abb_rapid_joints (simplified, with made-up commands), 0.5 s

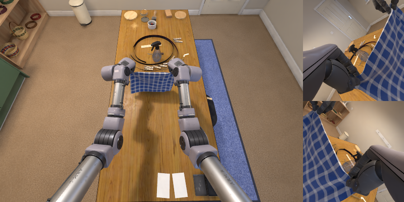R joints 38 -9 64 13 -52 -40, 728 -127 251, 34 -1 -94, 77 57 28, 0, tips 16 32 124, 20 47 125, 5 47 125, -11 47 121, -28 48 109. L joints 38 -9 64 14 -52 -40, 729 127 252, 34 0 -94, -77 57 -28, 0, tips 14 -34 124, 20 -48 125, 5 -48 126, -11 -47 122, -28 -48 109. Torso joints 720. Base. Head 0 66. Camera 219 0 910, 41 0 -91, 0 -100 0
T_ROB_R: MoveAbsJ [37.9,-9.5,64.2,13.3,-51.7,-39.9], v10, fine, tool0;
T_ROB_R: g_MoveTo 0.0;
T_ROB_R: Set_thumb [15.7,32.4,123.7];
T_ROB_R: Set_index [20.4,47.4,124.7];
T_ROB_R: Set_middle [5.0,47.3,125.4];
T_ROB_R: Set_ring [-10.7,46.9,121.2];
T_ROB_R: Set_little [-28.3,48.3,109.5];
T_ROB_L: MoveAbsJ [38.4,-9.2,63.8,14.3,-51.8,-40.3], v10, fine, tool0;
T_ROB_L: g_MoveTo 0.0;
T_ROB_L: Set_thumb [14.5,-34.1,123.7];
T_ROB_L: Set_index [20.5,-48.2,124.9];
T_ROB_L: Set_middle [5.0,-48.2,126.0];
T_ROB_L: Set_ring [-10.8,-47.3,122.1];
T_ROB_L: Set_little [-28.3,-48.2,109.5];
Set_torso [719.9];
Set_base [0.0,0.0,0.0];
Set_head [0.1,66.0];

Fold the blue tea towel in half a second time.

T_ROB_R: MoveAbsJ [37.6,-9.6,64.5,13.3,-51.9,-39.9], v200, fine, tool0;
T_ROB_R: Set_thumb [20.3,69.6,105.5];
T_ROB_R: Set_index [18.4,26.6,114.0];
T_ROB_R: Set_middle [5.0,35.6,118.8];
T_ROB_R: Set_ring [-10.7,47.1,121.6];
T_ROB_R: Set_little [-28.6,48.2,109.5];
T_ROB_L: MoveAbsJ [38.0,-9.1,64.3,14.2,-52.2,-40.3], v200, fine, tool0;
T_ROB_L: Set_thumb [19.5,-71.6,104.7];
T_ROB_L: Set_index [18.9,-27.5,114.1];
T_ROB_L: Set_middle [5.0,-36.3,118.8];
T_ROB_L: Set_ring [-11.3,-47.9,121.9];
T_ROB_L: Set_little [-28.5,-48.9,109.5];
Set_base [61.6,-67.0,0.8];
